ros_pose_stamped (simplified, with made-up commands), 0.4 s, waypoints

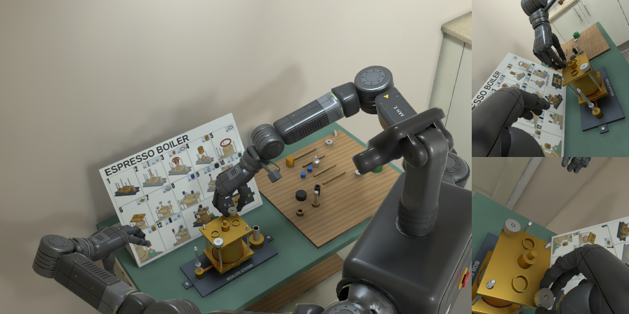R 509 -113 152, 2 3 -100, 61 79 4, 19, tips 15 29 125, 24 65 126, 6 63 126, -10 40 66, -21 39 60. L 596 194 208, -4 -28 -96, 10 95 -28, 96, tips 15 12 123, 21 -106 124, 4 -106 125, -13 -107 122, -28 -104 102. Base. Camera -147 727 1281, 45 -60 -66, -83 -56 -6
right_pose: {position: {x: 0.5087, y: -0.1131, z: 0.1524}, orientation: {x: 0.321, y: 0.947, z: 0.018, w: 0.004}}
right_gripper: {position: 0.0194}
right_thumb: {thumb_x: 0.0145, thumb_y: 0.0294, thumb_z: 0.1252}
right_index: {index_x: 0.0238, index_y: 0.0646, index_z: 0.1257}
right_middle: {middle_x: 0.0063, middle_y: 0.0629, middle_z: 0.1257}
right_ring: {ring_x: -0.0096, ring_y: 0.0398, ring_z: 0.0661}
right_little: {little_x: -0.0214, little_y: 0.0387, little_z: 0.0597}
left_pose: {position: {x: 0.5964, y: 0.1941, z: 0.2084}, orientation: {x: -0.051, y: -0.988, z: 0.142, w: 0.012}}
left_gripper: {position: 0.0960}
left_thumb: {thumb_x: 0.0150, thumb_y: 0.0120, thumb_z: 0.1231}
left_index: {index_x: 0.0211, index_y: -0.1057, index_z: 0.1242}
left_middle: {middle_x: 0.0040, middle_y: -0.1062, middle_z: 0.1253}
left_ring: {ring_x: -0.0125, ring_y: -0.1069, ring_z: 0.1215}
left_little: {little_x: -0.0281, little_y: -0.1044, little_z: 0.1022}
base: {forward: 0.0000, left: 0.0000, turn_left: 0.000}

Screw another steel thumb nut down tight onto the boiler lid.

right_pose: {position: {x: 0.5075, y: -0.1133, z: 0.1513}, orientation: {x: 0.425, y: 0.905, z: 0.013, w: 0.004}}
right_gripper: {position: 0.0000}
right_thumb: {thumb_x: 0.0188, thumb_y: 0.0621, thumb_z: 0.1108}
right_index: {index_x: 0.0218, index_y: 0.0484, index_z: 0.1196}
right_middle: {middle_x: 0.0053, middle_y: 0.0485, middle_z: 0.1187}
right_ring: {ring_x: -0.0096, ring_y: 0.0399, ring_z: 0.0631}
right_little: {little_x: -0.0204, little_y: 0.0388, little_z: 0.0566}
left_pose: {position: {x: 0.5962, y: 0.1940, z: 0.2086}, orientation: {x: -0.051, y: -0.988, z: 0.143, w: 0.012}}
base: {forward: -0.0001, left: -0.0001, turn_left: 0.000}
